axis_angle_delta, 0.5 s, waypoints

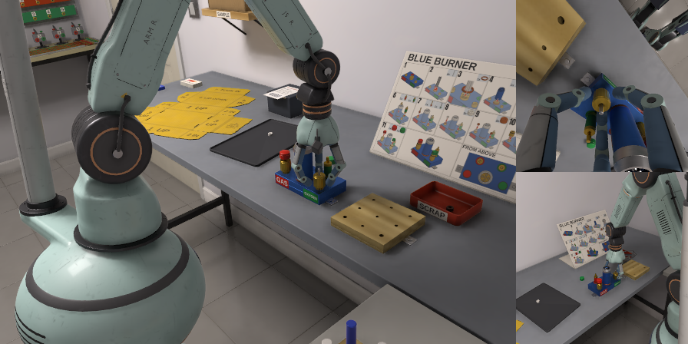R 359 -159 918, -1 0 -100, -6 100 0, 37, tips 0 -27 147, 23 13 146, -23 13 147. Base. Camera -367 -664 1404, 64 61 -46, 65 -75 -9

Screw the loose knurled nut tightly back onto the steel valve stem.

position: 0.0 -0.1 -0.1; gripper: 2.8; thumb: 0.0 0.6 0.0; index: -0.4 -0.2 0.0; middle: 0.4 -0.2 0.0
base: 0.0 0.0 0.0
